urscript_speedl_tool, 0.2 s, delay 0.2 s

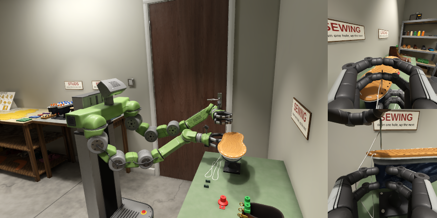R 350 499 1116, 90 0 -45, -45 0 -90, 12, tips 18 -14 131, 18 14 131, -18 14 131, -18 -14 131. L 346 368 1115, 11 0 -99, -99 0 -11, 0, tips 18 6 132, 18 -6 132, -18 -6 131, -18 6 131. Base. Camera 1444, -1 24 97, 100 5 0

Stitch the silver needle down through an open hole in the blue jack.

speedl(in_tool([0.000, 0.000, 0.000, 0.00, 0.00, 0.00]), a=5) # right
rq_move(231) # right
set_thumb([0.000, 0.000, 0.000]) # right
set_index([0.000, 0.000, 0.000]) # right
set_middle([0.000, 0.000, 0.000]) # right
set_ring([0.000, 0.000, 0.000]) # right
speedl(in_tool([-0.009, 0.002, 0.000, 0.00, 0.00, 0.00]), a=5) # left
rq_move(254) # left
set_thumb([0.000, 0.000, 0.000]) # left
set_index([0.000, 0.000, 0.000]) # left
set_middle([0.000, 0.000, 0.000]) # left
set_ring([0.000, 0.000, 0.000]) # left
set_base([0.000, 0.000, 0.00])
